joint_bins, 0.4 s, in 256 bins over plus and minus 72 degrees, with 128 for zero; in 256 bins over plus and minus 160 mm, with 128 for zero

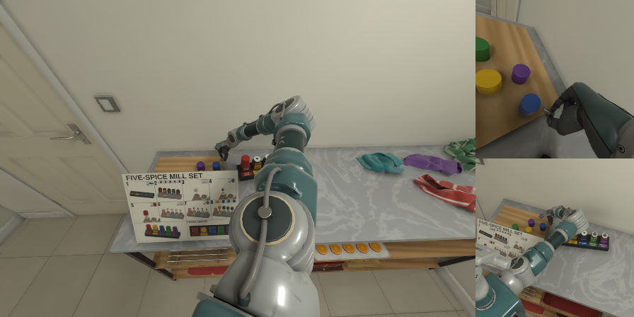R joints 73 91 -116 71 110 -15 1, 377 -662 70, -2 7 -100, 87 -48 -5, 3, tips 15 33 124, 16 58 125, 6 44 66, -10 42 58, -22 41 53. Torso joints 845. Base. Head -70 45. Camera 79 -84 709, 24 -66 -71, -94 -34 0

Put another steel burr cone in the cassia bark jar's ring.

126 125 126 118 185 124 84 0 128 128 128 128 128 128 128 128 128 128 128 128 128 128 128 128 128 128 128 128 128
